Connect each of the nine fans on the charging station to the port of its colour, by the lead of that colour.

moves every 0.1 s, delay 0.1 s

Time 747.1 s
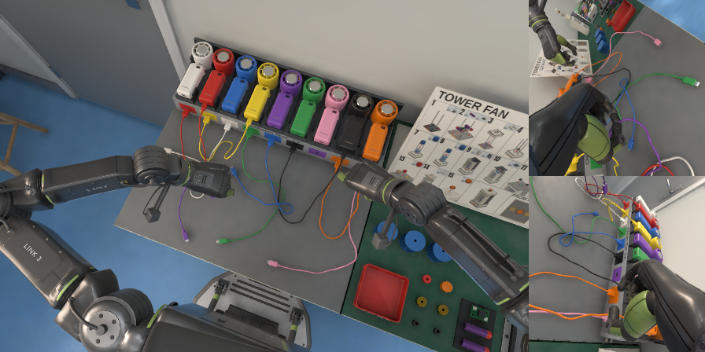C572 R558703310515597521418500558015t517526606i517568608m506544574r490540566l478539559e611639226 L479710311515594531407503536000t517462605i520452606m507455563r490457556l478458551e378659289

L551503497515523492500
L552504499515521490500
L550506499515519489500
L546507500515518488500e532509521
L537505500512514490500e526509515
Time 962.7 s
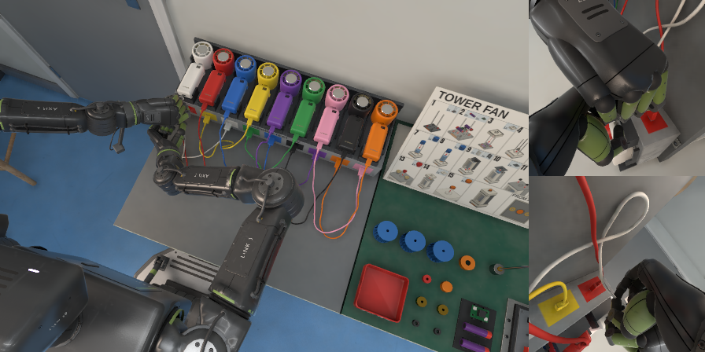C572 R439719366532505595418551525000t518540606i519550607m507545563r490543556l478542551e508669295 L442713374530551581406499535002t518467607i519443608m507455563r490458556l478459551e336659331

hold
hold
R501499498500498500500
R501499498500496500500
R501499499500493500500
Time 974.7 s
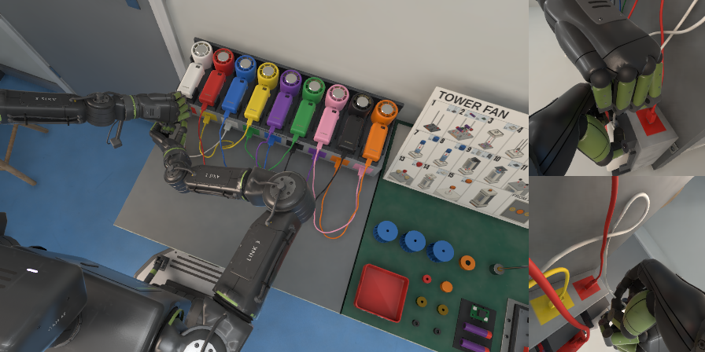C572 R439717365519505598415551514000t518540606i519550607m507545563r490543556l478542551e513667293 L442714375532560573408503539009t517470606i518436608m507456574r490460566l478461559e339651332

hold
hold
L500498498497503498500
L499497497494506496500t500499499i500501499
L499496497493506495500t500499500
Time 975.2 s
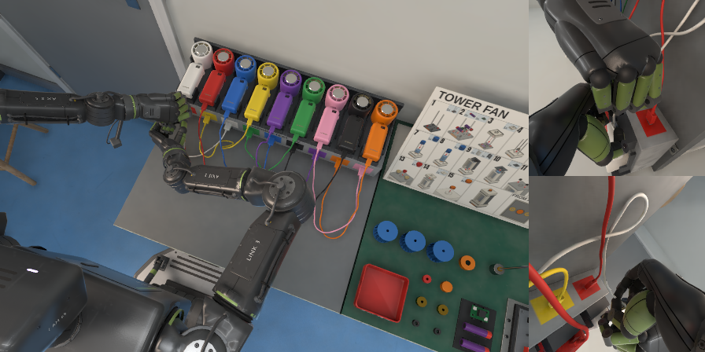C572 R439717365520505598415551515000t518540606i519550607m507545563r490543556l478542551e513667293 L442714374536562570409506542009t517470606i518436608m507456574r490460566l478461559e339650331

L499497497493506495500i500501500
L500498498496504497500
hold
hold
Lt501496500i501505500
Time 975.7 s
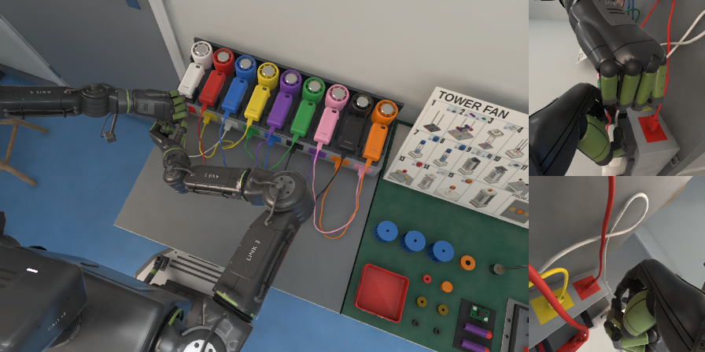C572 R439717365520505598415551514000t518540606i519550607m507545563r490543556l478542551e513667293 L442714373544565562413514547007t517469606i518437608m507456574r490460566l478461559e338649331

hold
Lt500496500i500505500
Li500505500
Lt500498500i501505500
Lt500498500i501506500
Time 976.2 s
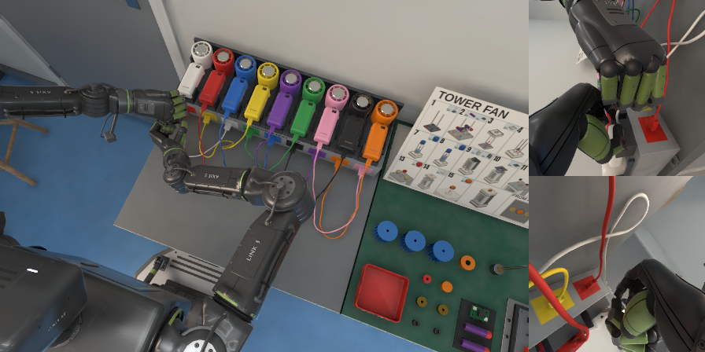C572 R439717365520505598415551515000t518540606i519550607m507545563r490543556l478542551e513667293 L442713373544565562413514547000t517464607i519445608m507456574r490460566l478461559e338649331

Lt500500499i500502499
Lt501495497i501506496m500500498r500500498l501499499
Lt501490494i502510493m500500497r500500497l501499497
Lt501492496i502508495m500500497
Lt501492496m500500497r500500497l501500498
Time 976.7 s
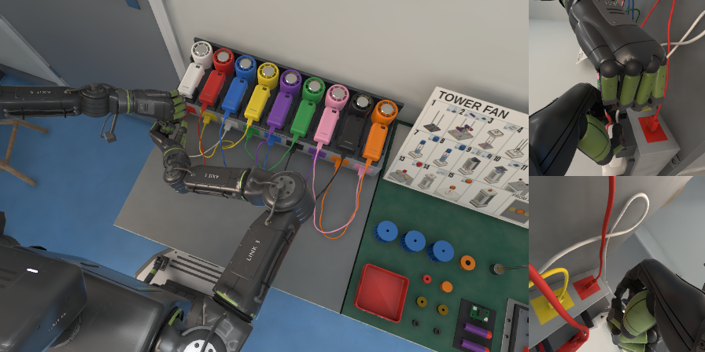C572 R439717365520505598415551515000t518540606i519550607m507545563r490543556l478542551e513667293 L442713373544565562413514547000t518464606i519447608m507456572r490460564l479460557e338649331

Lt501491496i501509495m500500497r500500497l500500498
Lm500500497l500500498
Lt501495498i499506497m500500497r500500497l500500498
Lt501494497m500500497l500499498
Lm500500497r500499497l500499498
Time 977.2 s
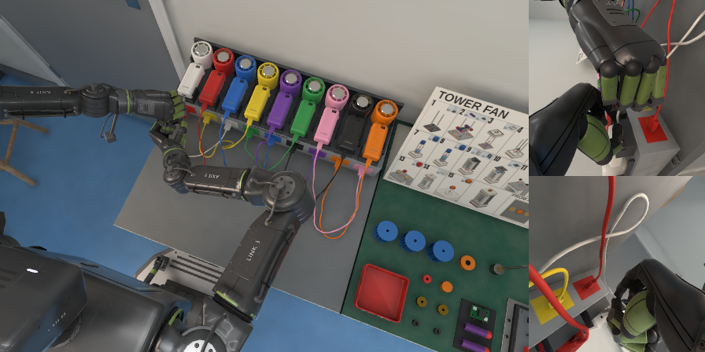C572 R439717365520505598415551515000t518540606i519550607m507545563r490543556l478542551e513667293 L442713373544565562413514547000t517464607i519448608m507456567r490460559l479460554e338649331

R501499499 L500499498501499500500t501493497i501507496m500500497l500499498
L501499497503498501500r500499498l500499498
R501500499500499500500 L501500496505497501500m500499498r500499499
R501501498e501497500 L501500496507496501500t501492496
R501501498 L501499497508495501500r499499499
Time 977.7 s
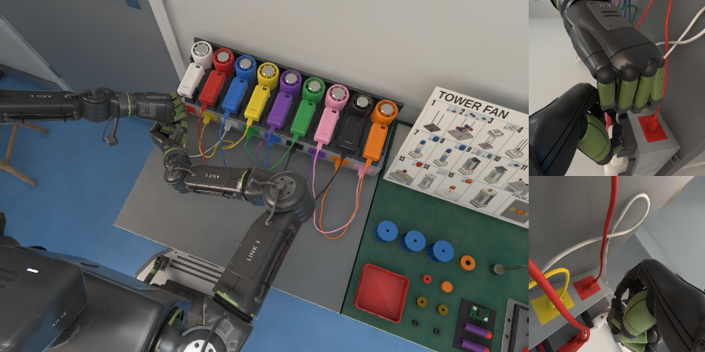C572 R439718365519505598415551514000t518540606i519550607m507545563r490543556l478542551e514666293 L442714373540561569411510544000t517464607i519448608m507455563r490458557l478458551e336654330

R501500498 L501499497508495501500i502508495r499499499
R501499499500499500500 L502498498507496501500t502491496
R501500499 L502499499505497501500
R501500499 L501499499503498500500t501491495r500499500
hold
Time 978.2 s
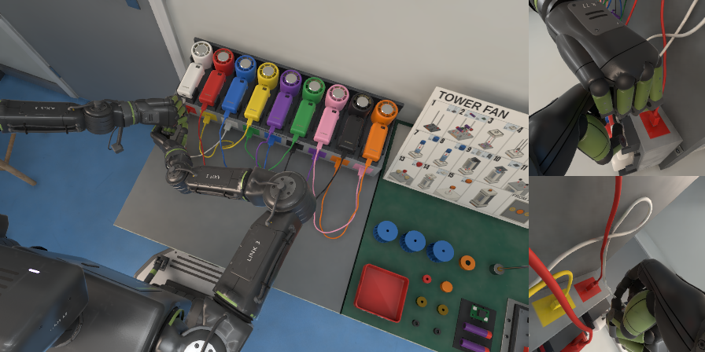C572 R439718365518505598415551513000t518540606i519550607m507545563r490543556l478542551e514666293 L442713373535553577408504538000t517463607i522448609m507455563r490457556l478458551e335660330

Lt501493497i498507496
Lt501494497i498506496
hold
Rt500507496i501493496 Lt501494497i500505496
R500499498i501494496 Lt501495497i500504497m500500501
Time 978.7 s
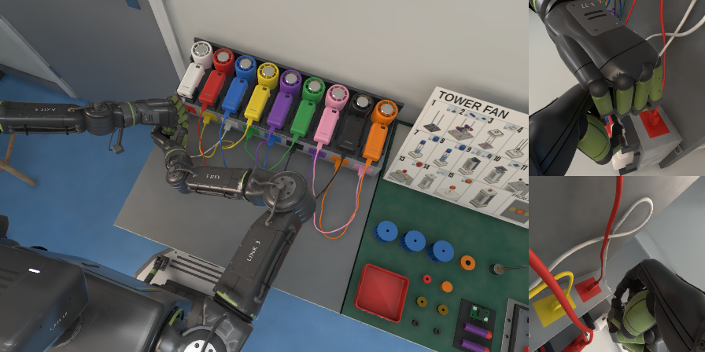C572 R439718365518505598415551513000t518540606i520550607m507545563r490543556l478542551e514666293 L442713373535553577408505538000t517463607i519449608m507455563r490457556l478458551e335661330

R500499497t500506497 L501498498r500500501l501500501
R500499497i498495497 Lt501495498i501504498m500500502
R500499497 L501498498r500501501
Ll500501501
L500498499
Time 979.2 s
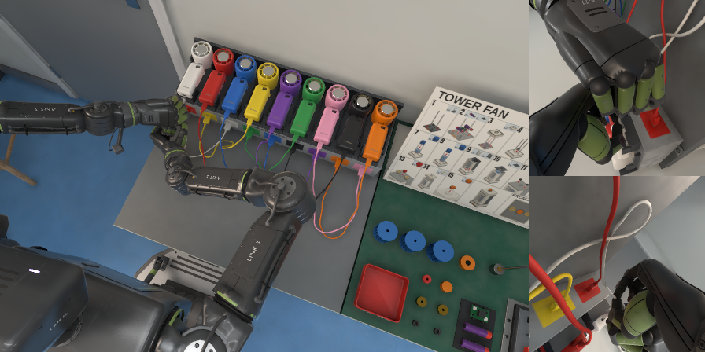C572 R439718364518505598415551513000t518540606i519550608m507545563r490543556l478542551e514666293 L442713372535553577408505538000t517463607i519449608m507455565r490458557l479459552e335661330

L500498499
hold
hold
R500498498
L501498498
R500497498 L501497498
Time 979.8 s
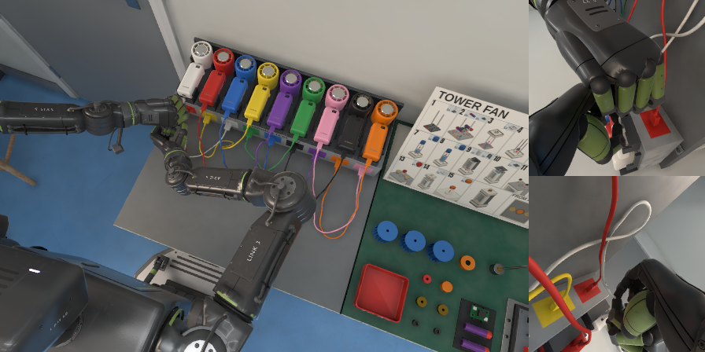C572 R439718364518505598415551513000t518540606i519550608m507545563r490543556l478542551e514666293 L442713372535553577408505538000t517463607i520449608m507455565r490458558l478459552e334660330

R501496499 L500496498t501495497
R501496499 L500496499
R501496499 L501496499i501505497m500500499l500499499
L501497499r500499499
R500497499
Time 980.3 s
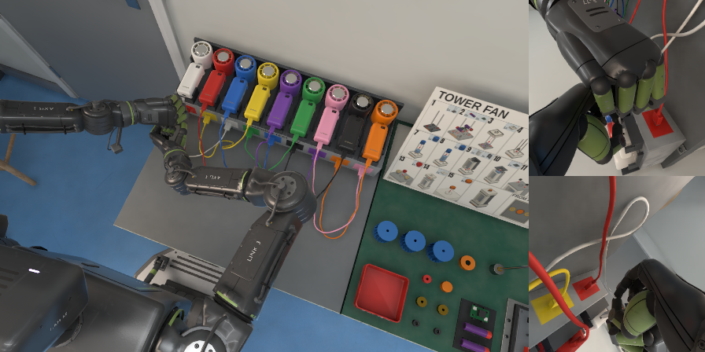C572 R439717364518505598415551513000t518540606i519550608m507545563r490543556l478542551e514665293 L442711372535553577408505538000t517463607i520449608m507455564r490458557l478459552e334659330

L500498499t501494497
hold
Lm500500499r500500499
hold
Li500506497
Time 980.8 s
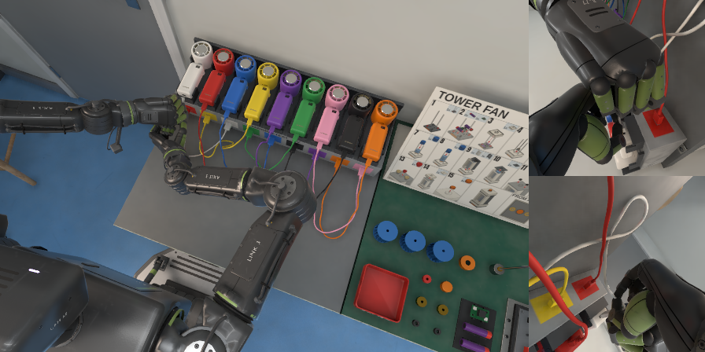C572 R439717364518505598415551513000t518540606i519550608m507545563r490543556l478542551e514665293 L442711372535553577408505538000t517463607i520448608m507455563r490457556l478458551e334659330

L501499500i500506496
R501499500
L501499500t501493496
R501499500 L501499501
R501499500 L501498500501500502500
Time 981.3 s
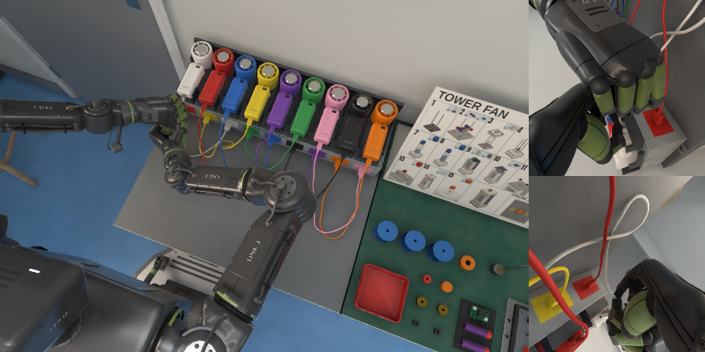C572 R439717365518505598415551513000t518540606i519550608m507545563r490543556l478542551e514665293 L442711373535553577408505538000t517463607i519449608m507455563r490457556l478458551e335659330

R500499500 L501498500
R501499500 L501499500500500499500
R501498500 L500499501499500497500
L500499501500500499500
R501499500 L501499501501500502500
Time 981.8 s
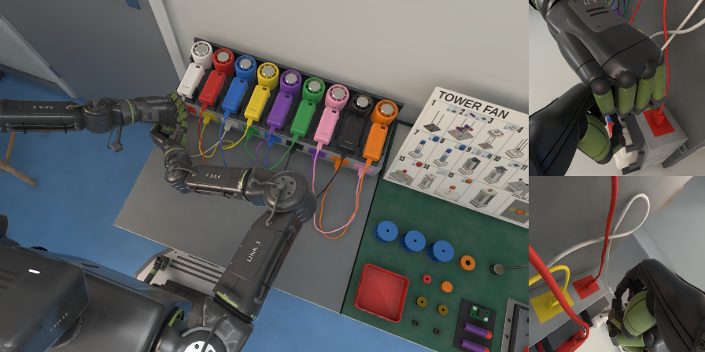C572 R439717365518505598415551513000t518540606i519550608m507545563r490543556l478542551e514665293 L442711373535553577408505538000t517463607i519449608m507455563r490457556l478458551e335659330

hold
L501499501500500500500
hold
hold
Lt501495497i501505497
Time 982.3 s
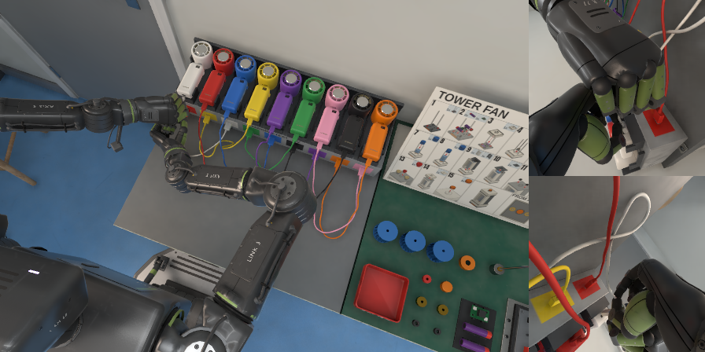C572 R439717365518505598415551513000t518540606i519550608m507545563r490543556l478542551e514665293 L442711373535553577408504539000t517463606i519449608m507455563r490457556l478458551e335658330

L501499500t500498499i500502499
R500499498 Lt500501500i500499500
Lt500508501i499489501m500500502r500501502l500500501
L500499498t500510501i498486500m500503504r500502504l500500503
Lt500507500m499500506r500501503l500501504
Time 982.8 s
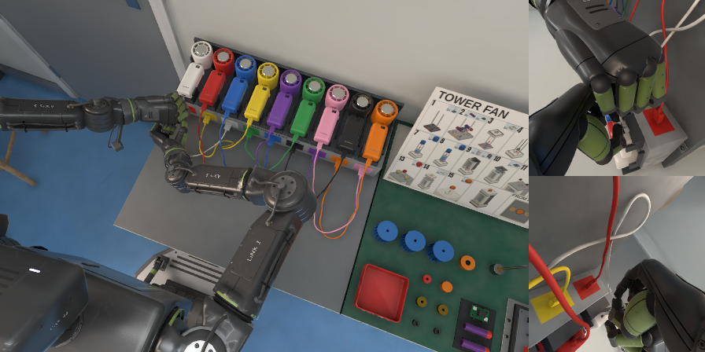C572 R439717365518505598415551513000t518540606i519550608m507545563r490543556l478542551e514665293 L443711374535553577408504538005t517468607i518440608m507456565r490458558l478458553e335658330

Lm499500506r500501506l501502506
Lm500500506l501502503
Lm500500505r500501505l501501503
Lm500500502r500500502
Lm500500502r500500502l500500502
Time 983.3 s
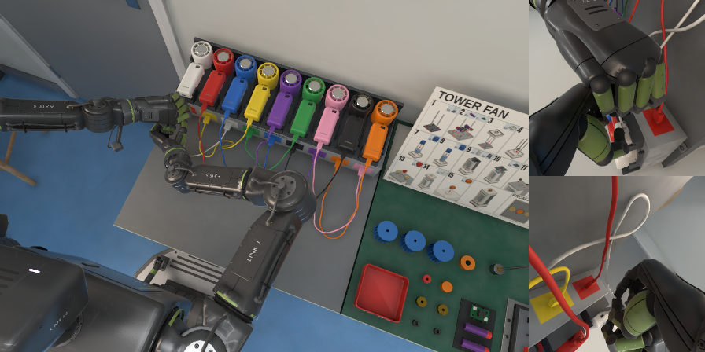C572 R439717365518505598415551513000t518540606i519550608m507545563r490543556l478542551e514665293 L442711373535553577408504538010t517471606i517435608m506457573r490460565l479461559e335659330

hold
L501499499499500500500
L501500501494501501500
L500501504489503501500l501500500
L500501505487503501500
L500502505487503500500
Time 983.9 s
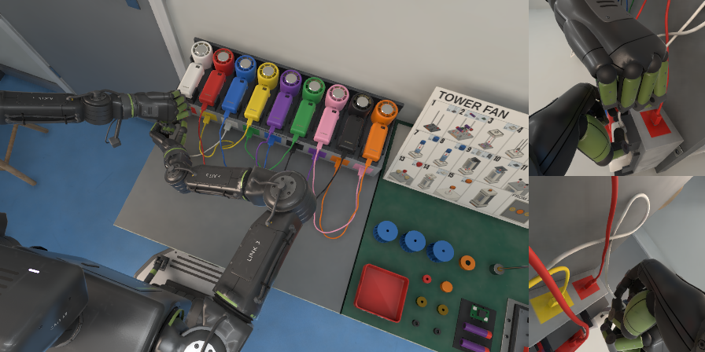C572 R439717365518505598415551513000t518540606i519550608m507545563r490543556l478542551e514665293 L442713375536564568409508540010t517471606i517435608m506457574r490460566l479461560e339649331

L501502503490502499500
L501502502492501499500
L501503501493500499500
L501502501494500498500
hold
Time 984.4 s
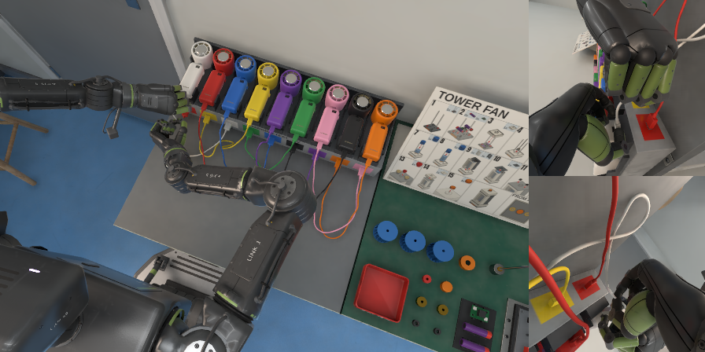C572 R439717365518505598415551513000t518540606i519550608m507545563r490543556l478542551e514665293 L443715376539573556410518540010t517471606i517435608m506457574r490460566l479461560e345643332

hold
hold
Lt500495500i500505500
hold
Li500505500
Lt500498500i500505500
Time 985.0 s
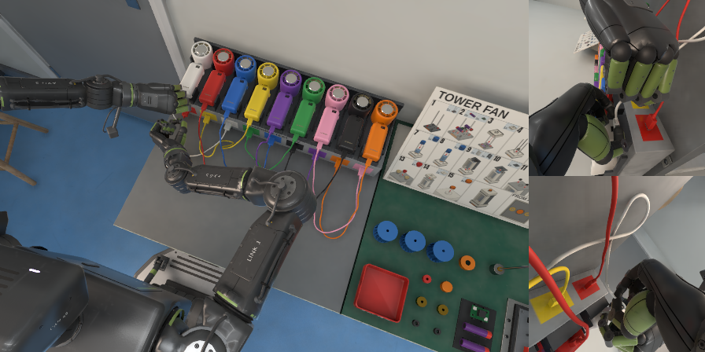C572 R439717365518505598415551513000t518540606i519550608m507545563r490543556l478542551e514665293 L443715376540573556410518540004t517467607i518439608m506457574r490460566l479461560e345643332

Li501505500
Lt500501499i500502499
Lt501496497i501505497m500500498r500500498l500500498
Lt502491494i502508494m500500497r500500497
Lt502490495i502509495m500500497r500500497l501500497
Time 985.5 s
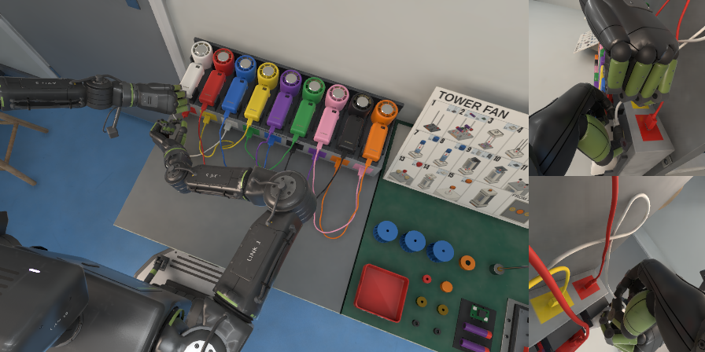C572 R439717365518505598415551513000t518540606i519550608m507545563r490543556l478542551e514665293 L443715376540573556410518540002t518467606i518442607m506457573r490460565l479461559e345643332

Lt501488495i502511495m500500497r500500497
Lm500500497r500500497l501500498
Lm500500497r500500497l500500498
Li501511493m500500497r500500497l500500498
hold
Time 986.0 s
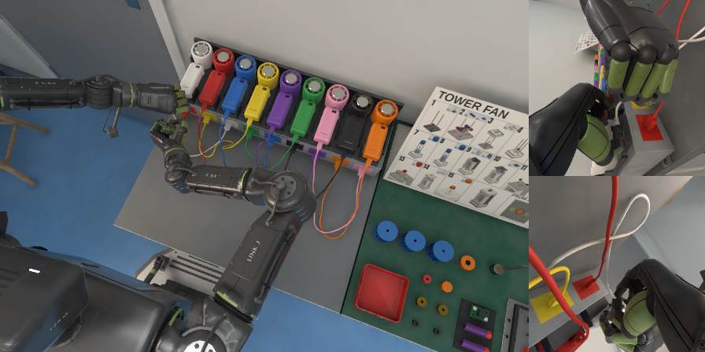C572 R439717365518505598415551513000t518540606i519550608m507545563r490543556l478542551e514665293 L443715376540573556410518540001t518466606i519443608m506457568r490460561l479461555e345643332

R501499499501500501500 L501499498502500501500m500500497r500499497l500499498
R501499499502500502500 L501499497504500501500
R502499499502500502500 L501498496505500502500
R502499499502500502500 L501498496507499502500m500499498r499499498l500499498
R502499499502500502500 L501498496508499502500
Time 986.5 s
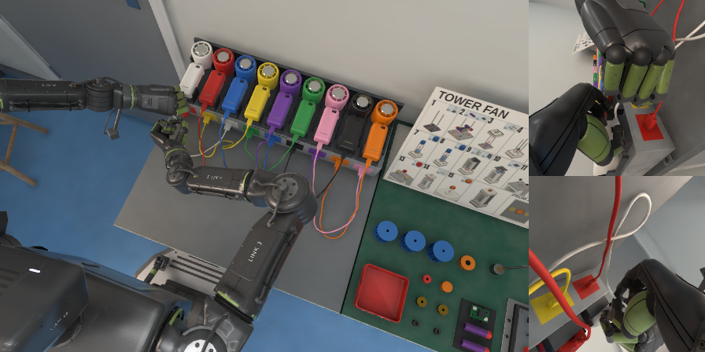C572 R440717365518503598414549514000t518540606i519550608m507545563r490543556l478542551e515668292 L443715376538570560410513541001t518466607i518443608m507457565r490459557l479460552e343645332

R502499499503500502500 L501498497507499503500
R502498499503500502500 L501497498507499503500m500499499r500498499
R502499499502500502500 L502498498506500502500
R501498499501500502500 L501498498505500501500
hold
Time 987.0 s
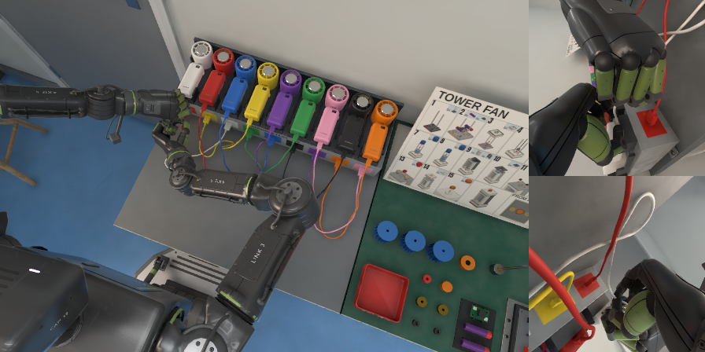C572 R440717365518500598412545516000t518540606i519550608m507545563r490543556l478542551e517671291 L443714376534563569409504541002t518466607i518443608m506455563r490457556l478459551e341649332

R500499499
L501499499501499500500
hold
L500499499500500500500
hold
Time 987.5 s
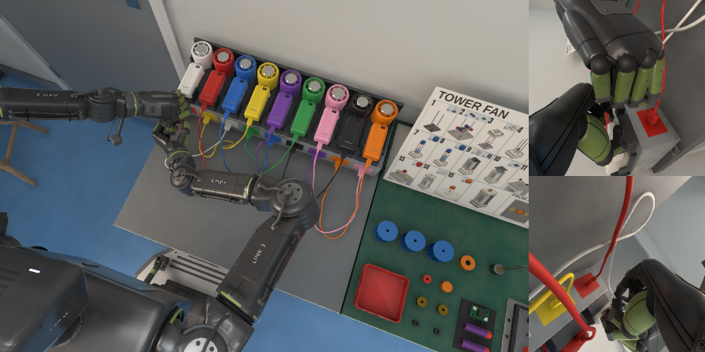C572 R440717365518500598412544516000t518540606i519550608m507545563r490543556l478542551e517671291 L443714375534562571409503540002t518466607i518443608m506455563r490457556l478459551e341650332

hold
L501498499
R501498500 L502498499
L502498500
R502498501
L501499500
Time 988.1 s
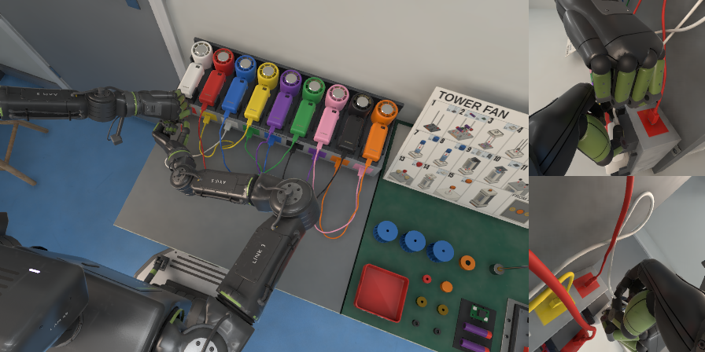C572 R440717365518500598412544516000t518540606i519550608m507545563r490543556l478542551e517671291 L443714376534562571409504540002t518466607i518443608m506455563r490457556l478459551e341649332

R501499500 L501499500
hold
hold
hold
hold
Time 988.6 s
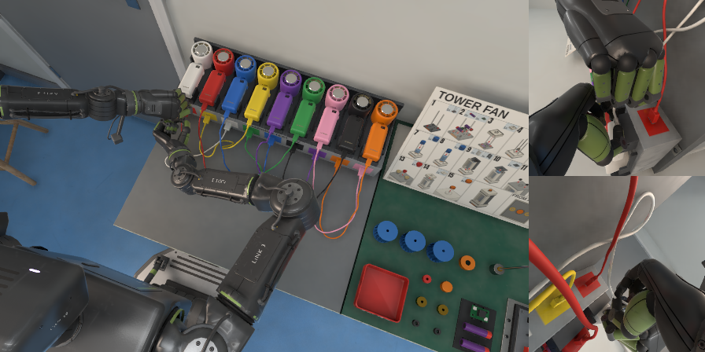C572 R441717366518500598412544516000t518540606i519550608m507545563r490543556l478542551e517671291 L443714376534562571409504540002t518466607i518443608m506455563r490457556l478459551e341649332

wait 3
R501498500 L501499499
L501499500
R501499500 L501499500501500501500
R501499500 L501499500501500502500
R501499500 L501498499500500500500
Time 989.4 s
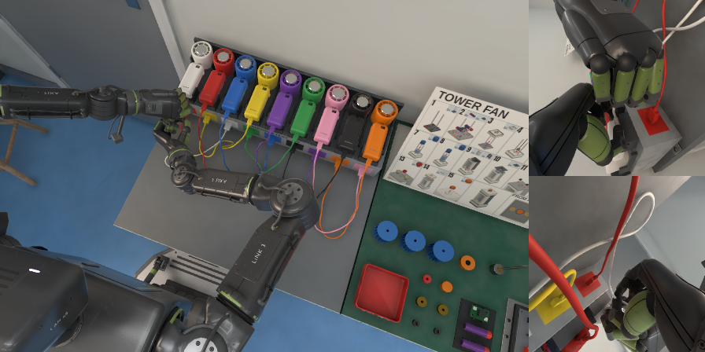C572 R441717366518500598412544516000t518540606i519550608m507545563r490543556l478542551e517671291 L444714377533562571409502540002t518466607i518443608m506455563r490457556l478459551e342648332

L501499500499500497500
L501500501500500499500
L501499501501500503500
R501499500 L501499501501500502500
L500499502500500499500
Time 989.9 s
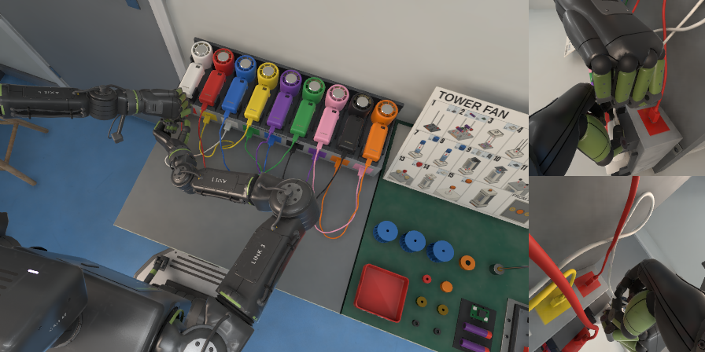C572 R441717367518500598412544516000t518540606i519550608m507545563r490543556l478542551e517671291 L444714377533562571409502541002t518466606i519443608m506455563r490457556l478459551e343648333

hold
hold
hold
R501499498 L500499500
R500499497 L500499499
R500499497
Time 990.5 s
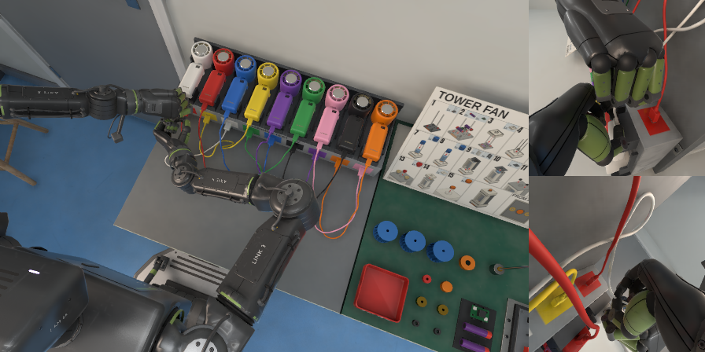C572 R441717366518500598412544516000t518540606i519550608m507545563r490543556l478542551e517671291 L444714377534562571409504541002t518466606i519443608m506455563r490457556l478459551e342649332

R500499497 L500500498
hold
L501500498
R501499499 L501500499
R501499500 L501499500
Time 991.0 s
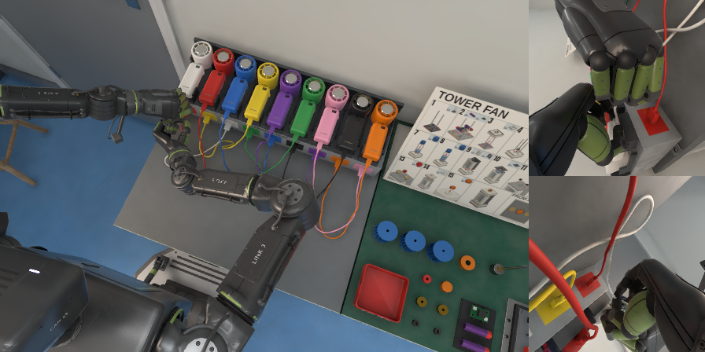C572 R441717366518500598412544516000t518540606i519550608m507545563r490543556l478542551e517671291 L443714377534562571409503541002t518466606i519443608m506455563r490457556l478459551e342649332

R501500501 L502499501500500501500
L502499501501500502500
R501499501 L501500501500500500500
R501498501 L501500502499500497500
L501500502500499499500
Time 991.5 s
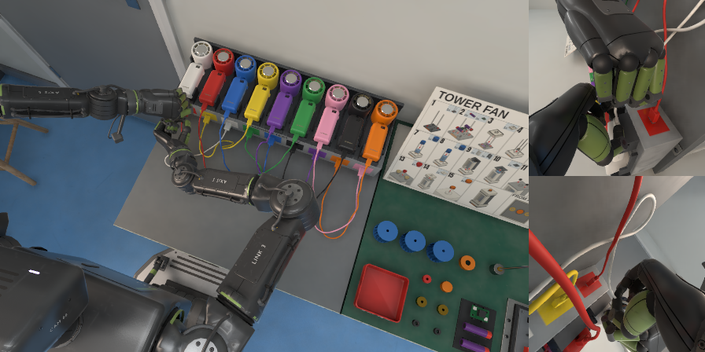C572 R441717367518500598412544516000t518540606i519550608m507545563r490543556l478542551e517672291 L444714377535562570409505541002t518466606i519443608m506455563r490457556l478459551e342650332

R500499500 L501499502501499503500
R501499501 L501499502501500502500
L500499503500500500500
L500499503500500499500
hold
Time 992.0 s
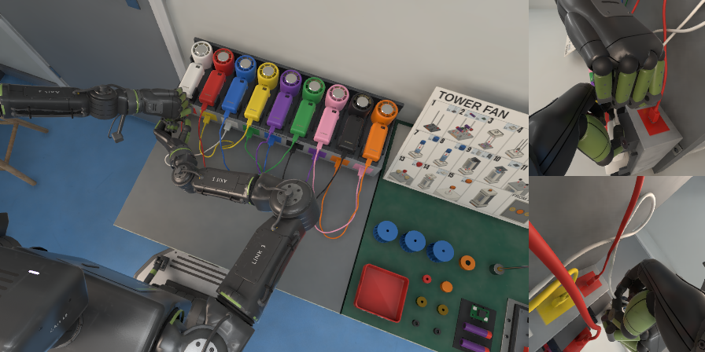C572 R441717367518500598412544516000t518540606i519550608m507545563r490543556l478542551e517672291 L444714377534562570409503541002t518466606i519443607m506455563r490457556l478459551e343648333

R501499499
hold
hold
L500500501
L500500500
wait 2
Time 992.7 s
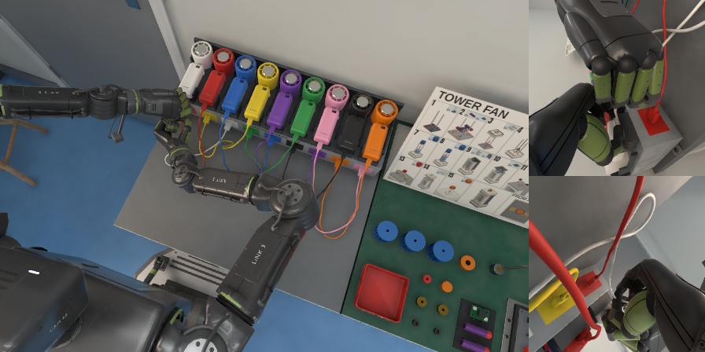C572 R441717367518500598412544516000t518540606i519550608m507545563r490543556l478542551e517672291 L444714377534562571409503541002t518466606i519443608m506455563r490457556l478459551e342649333

R500500499 L501500500501500501500
L501500501501500502500
R501499500 L501499501500500500500
L501499502499499497500
L501500503499499499500
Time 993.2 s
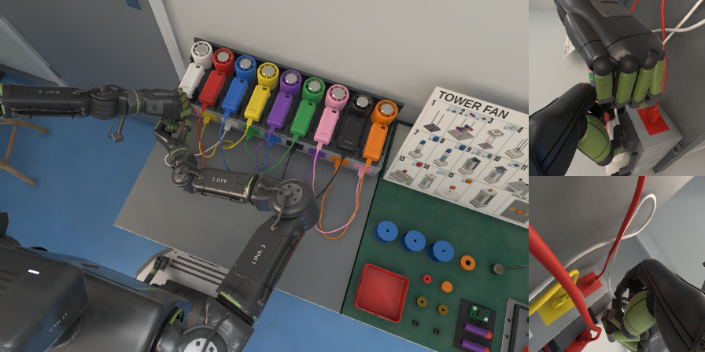C572 R441717367518500598412544516000t518540606i519550608m507545563r490543556l478542551e517672291 L444714377534562571409503541002t518466606i519443608m506455563r490457556l478459551e342650333

L501500503501500502500
hold
L501499503500500500500
R501499500
hold
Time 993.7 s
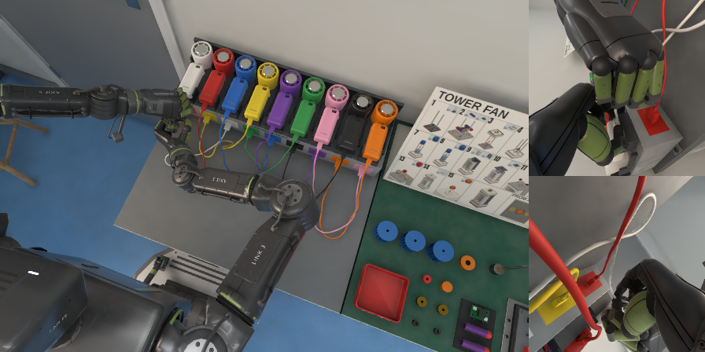C572 R441717367518500598412544516000t518540606i519550608m507545563r490543556l478542551e517672291 L444714377534562570409503541002t518466606i519443607m506455563r490457556l478459551e343648333

L501500503
hold
Lt501486493i503513493
Lt502479487i504519487m500500501r500500501
Lt502477486i505521485
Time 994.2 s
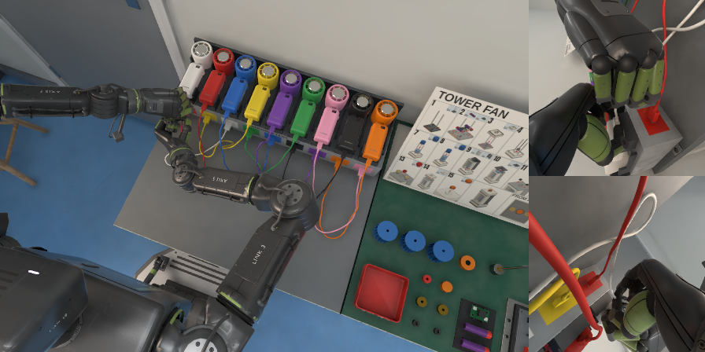C572 R441717367518500598412544516000t518540606i519550608m507545563r490543556l478542551e517672291 L444714378534563570409503541002t518466606i518442608m506455563r490457556l478459551e343649333

L500499502500499498500t502476485i505522484
Lm500500499
L501499503501500501500r500500499
L501499503501500504500
L501499503500500501500
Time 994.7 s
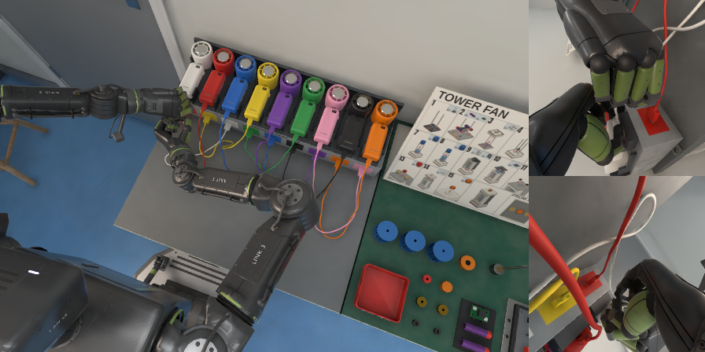C572 R441717367518500598412544516000t518540606i519550608m507545563r490543556l478542551e517672291 L444714378534562571409503541002t519466606i519442608m507455563r490457556l478459551e344648333

L501499504500500497500
L501499504500500499500
L501499504501499502500
hold
hold
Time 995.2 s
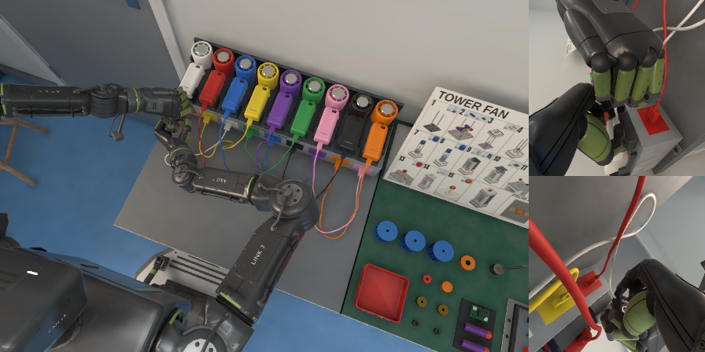C572 R441717367518500598412544516000t518540606i519550608m507545563r490543556l478542551e517672291 L444714378534563570409503541002t519466606i519442608m507455562r490457556l478459551e343648333

hold
hold
L501498505500500499500
hold
L500498505500499499500
L501498505501499501500
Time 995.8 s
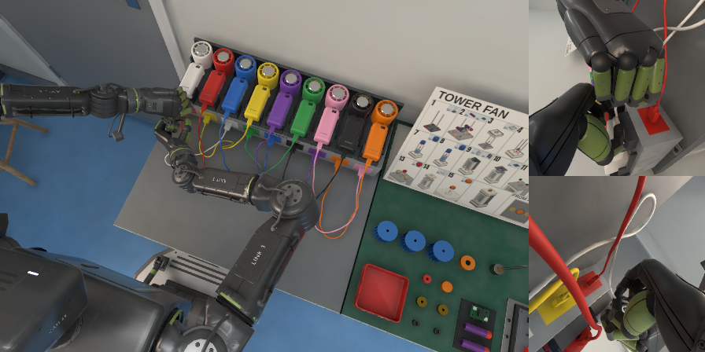C572 R441717367518500598412544516000t518540606i519550608m507545563r490543556l478542551e517672291 L444714378534563570409504541002t519466606i519442608m507455562r490457556l478459551e343649333

L501497505502499503500
L501497506501500500500
L501498506500500497500
L501498506500499499500
L501498507502499502500
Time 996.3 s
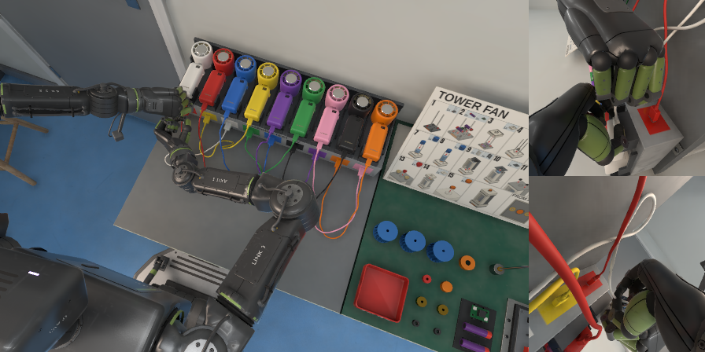C572 R441717367518500598412544516000t518540606i519550608m507545563r490543556l478542551e517672291 L444714378535562570409505541002t519466606i519442608m507455562r490457556l478459551e343649333

hold
L501499504500500500500
hold
hold
hold
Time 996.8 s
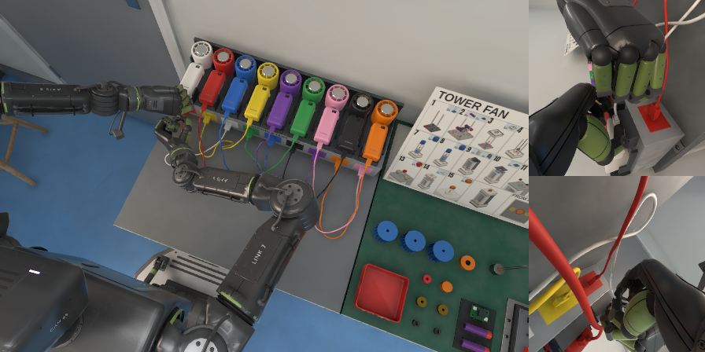C572 R441717367518500598412544516000t518540606i519550608m507545563r490543556l478542551e517672291 L444714379534562570409503541002t519466607i519442608m507455562r490457556l478459551e344648333

hold
hold
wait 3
L501498501
R500499498 L501498500t500482489i504518488
Lt500493497i501507497
